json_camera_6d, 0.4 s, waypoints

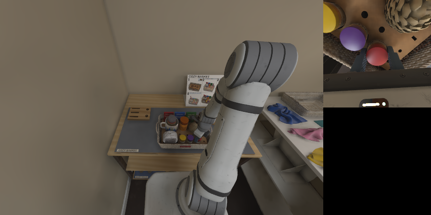R 247 209 733, 0 71 70, 72 -49 50, 41. Base. Camera 748, 0 -71 -70
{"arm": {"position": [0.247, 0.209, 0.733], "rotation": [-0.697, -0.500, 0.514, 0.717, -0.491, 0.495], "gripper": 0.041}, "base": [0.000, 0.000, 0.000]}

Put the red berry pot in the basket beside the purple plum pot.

{"arm": {"position": [0.247, 0.210, 0.732], "rotation": [-0.697, -0.504, 0.509, 0.717, -0.486, 0.499], "gripper": 0.056}, "base": [0.000, 0.000, 0.000]}
